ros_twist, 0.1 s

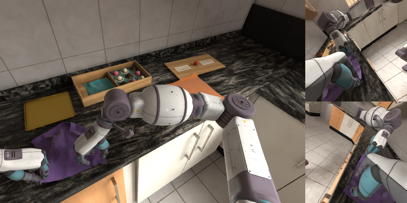R 591 -1 38, 0 0 -100, -2 100 0, 22, tips 21 29 153, 22 88 155, 9 54 93. L 596 178 53, 1 0 -100, -6 100 0, 0, tips 22 -49 153, 24 -69 155, 9 -56 79. Base. Camera 226 -8 662, 61 -38 -70, -47 -88 7

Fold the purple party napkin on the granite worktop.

right_twist: {linear: {x: 0.000, y: 0.000, z: -0.005}, angular: {x: 0.00, y: 0.00, z: 0.00}}
right_gripper: {position: 0.022}
right_thumb: {thumb_x: 0.000, thumb_y: 0.000, thumb_z: 0.000}
right_index: {index_x: 0.000, index_y: 0.000, index_z: 0.000}
right_middle: {middle_x: 0.000, middle_y: 0.000, middle_z: 0.000}
left_twist: {linear: {x: 0.000, y: 0.000, z: 0.000}, angular: {x: 0.00, y: 0.00, z: 0.00}}
left_gripper: {position: 0.001}
left_thumb: {thumb_x: 0.000, thumb_y: 0.000, thumb_z: 0.000}
left_index: {index_x: 0.000, index_y: 0.000, index_z: 0.000}
left_middle: {middle_x: 0.000, middle_y: 0.000, middle_z: 0.000}
cmd_vel: {linear: {x: 0.000, y: 0.000}, angular: {z: 0.00}}
